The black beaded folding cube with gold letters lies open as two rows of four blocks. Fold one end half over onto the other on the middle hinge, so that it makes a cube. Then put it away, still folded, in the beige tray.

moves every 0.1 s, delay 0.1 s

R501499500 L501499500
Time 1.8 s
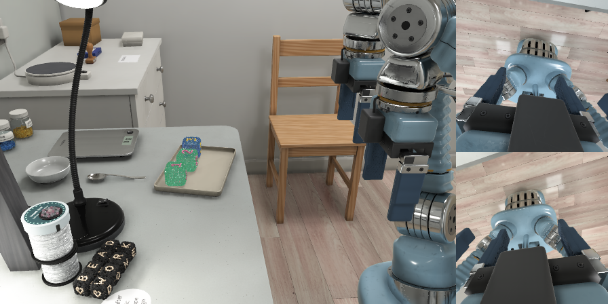C526 R557572413500600500502500600094e609552459 L554577366500600500502500600094e606552315

R497500499499502500500
R490502497496504500500
R480505494493508499500
R470508492490511498500
R464509490488514498500
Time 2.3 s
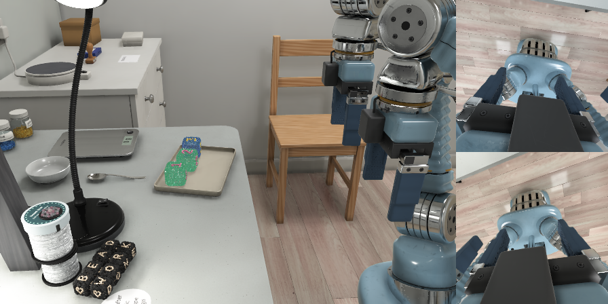C526 R551574412501600494509506599094e608552459 L555577366500600500502500600094e606552315

R460510489487515498500
R460510488486516499500
R459511489486516499500
R460510489486515499500
R459509489486515498500
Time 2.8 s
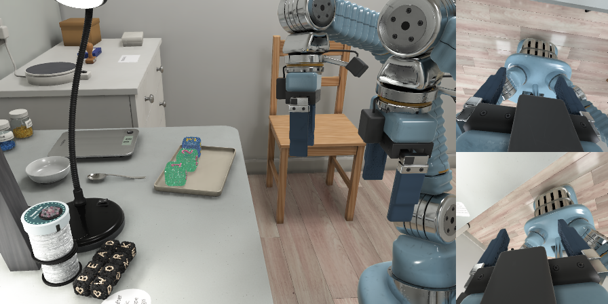C526 R532579407500596472534527590094e599553456 L555577366500600500502500600094e606552315

R458510489486516498500
R459509489486516498500
R459509489487516499500
R458510489487516499500
R458511489486516499500
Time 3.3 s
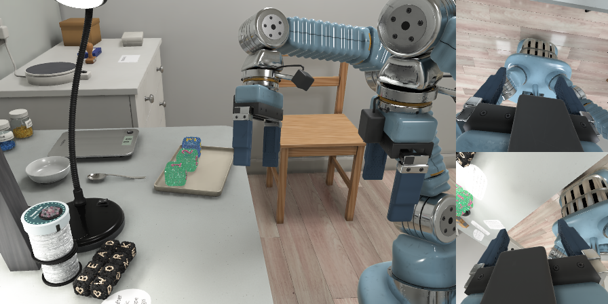C526 R511585402493587452557543570094e590555453 L555577366500600500502500600094e606552315

R459510490486515498493
R459510490486515498500
R459511490486516498470
R458511490486516499500
R458512490486516499462
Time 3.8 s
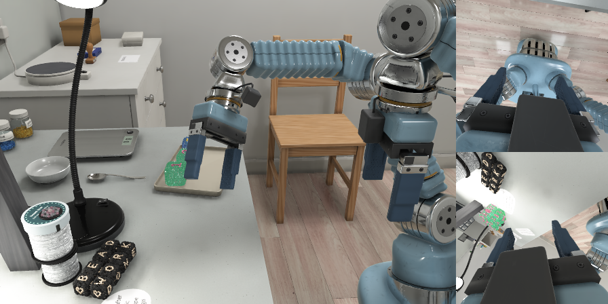C526 R490591398481575437573554542066e580558451 L554577366500600500502500600094e606552315

R458512490486516499500
R459513491486516498467
R459512491486516499500
R459513491486516499492
R460513491486515499500
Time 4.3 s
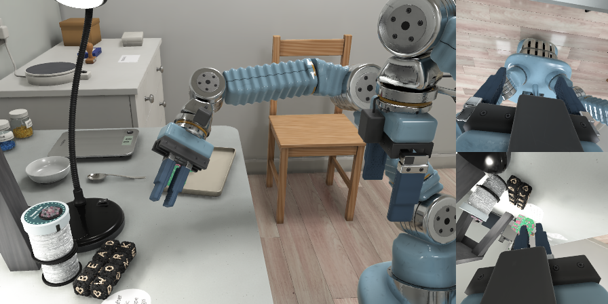C526 R469597394465560428581558508013e570563450 L554577366500600500502500600094e606552315

R462514492487515498500
R468512493489513498500
R477508495492510499500
R487503497495506500500
hold
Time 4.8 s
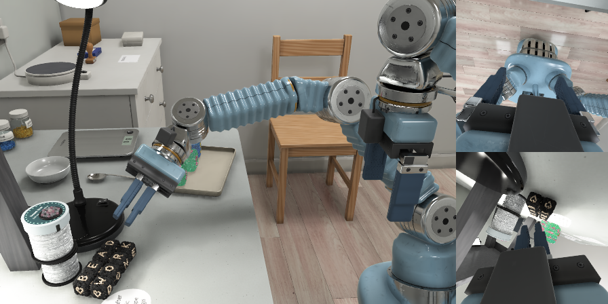C526 R453604391451548427582554481013e561570449 L554577366500600500502500600094e606552315

hold
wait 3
R501497499
R502497499
hold
R501498500
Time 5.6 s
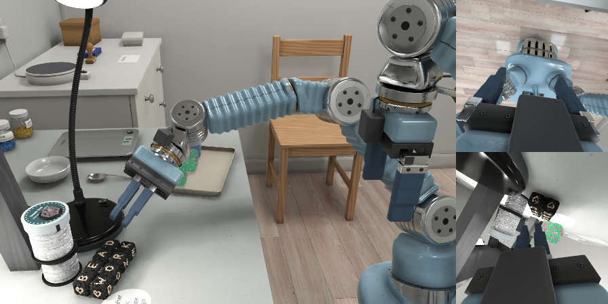C526 R453604391450547427582554479013e561570448 L554577366500600500502500600094e606552315

hold
hold
R498502496
R495506492
R493511489
R494513491
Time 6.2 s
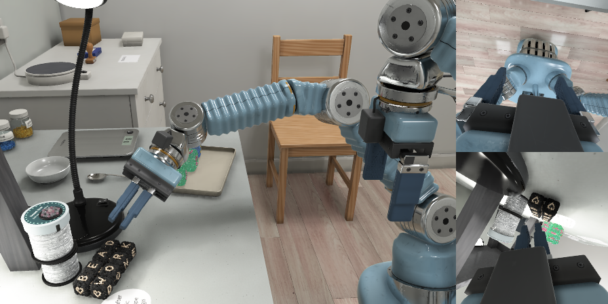C526 R452605389450548427582554479013e560571448 L555577366500600500502500600094e606552315

R497511495
R499507498
R503502499500503501500
R507500499500506500500
R511498498500509500500
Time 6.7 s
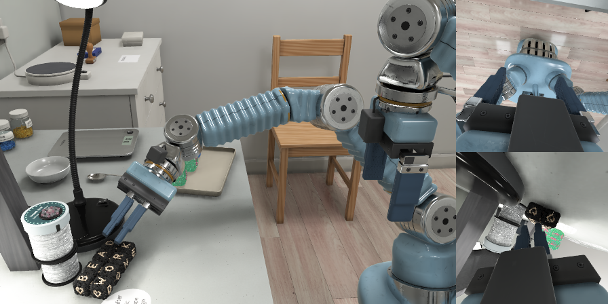C526 R450610387449547428581554479013e558572447 L554577366500600500502500600094e606552315

R513498497500511500500
R512499496500510500500
R509498498500507500500
R504496499499504498500
R503492500499501496500
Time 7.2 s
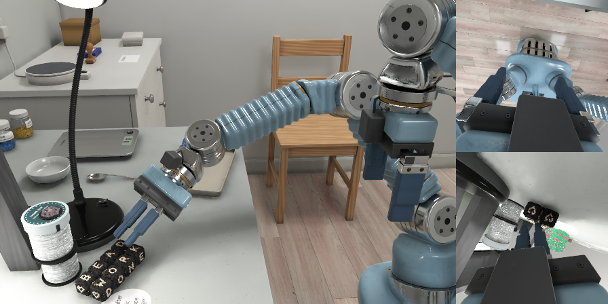C526 R455610385439547436577554466013e566566447 L555577366500600500502500600094e606552315

R502490500497500491500
R503491501495500487500
R503493502493500484500
R503494504492500483521
R503497505492500483500
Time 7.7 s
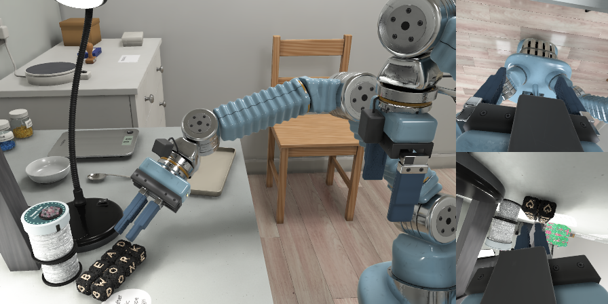C526 R456607386446552434584539462013e565566444 L554577366500600500502500600094e606552315

R503501506493500483534
R503502506493500484500
R503503507493500484526
R503502505494500488500
R502501503496500491500
